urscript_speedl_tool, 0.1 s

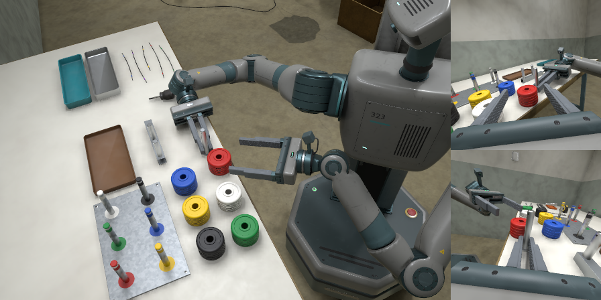R -132 853 736, 32 26 -91, -94 0 -33, 15. L -31 803 659, -95 12 28, 29 0 96, 96. Camera 875, -7 76 65, 100 9 0

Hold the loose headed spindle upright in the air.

speedl(in_tool([0.077, 0.001, -0.021, 0.00, 0.00, 0.00]), a=5) # right
rq_move(255) # right
speedl(in_tool([0.000, 0.000, 0.000, 0.00, 0.00, 0.00]), a=5) # left
rq_move(64) # left
